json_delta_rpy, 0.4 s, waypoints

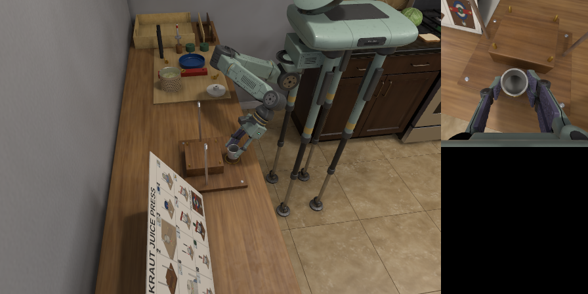R 559 414 75, 60 16 -79, 26 -97 1, 46. Base. Camera 743 1206 907, -11 -69 -71, -99 15 1

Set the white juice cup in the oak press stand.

{"arm": {"position": {"x": 2.5, "y": 4.5, "z": -4.1}, "rotation": {"roll": 0.4, "pitch": 0.0, "yaw": 0.5}, "grip": 0.34}}
